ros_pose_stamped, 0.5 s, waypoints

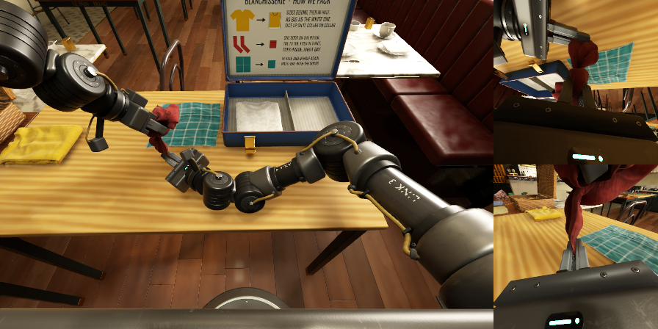R 524 233 88, 62 77 -10, 77 -58 26, 3. L 531 226 190, 43 -30 -85, 56 83 0, 11. Base. Head 0 52. Camera 125 0 558, 61 0 -79, 0 -100 0
right_pose: {position: {x: 0.5237, y: 0.2330, z: 0.0876}, orientation: {x: -0.622, y: -0.406, z: -0.637, w: 0.206}}
right_gripper: {position: 0.0033}
left_pose: {position: {x: 0.5309, y: 0.2264, z: 0.1900}, orientation: {x: 0.281, y: 0.920, z: -0.081, w: 0.261}}
left_gripper: {position: 0.0115}
base: {forward: 0.0000, left: 0.0000, turn_left: 0.000}
head: {pan: 0.001, tilt: 0.909}

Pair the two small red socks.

right_pose: {position: {x: 0.5143, y: 0.2379, z: 0.0890}, orientation: {x: -0.653, y: -0.360, z: -0.619, w: 0.248}}
right_gripper: {position: 0.0060}
left_pose: {position: {x: 0.5299, y: 0.2238, z: 0.1898}, orientation: {x: 0.284, y: 0.926, z: -0.073, w: 0.238}}
left_gripper: {position: 0.0061}
head: {pan: 0.010, tilt: 0.911}
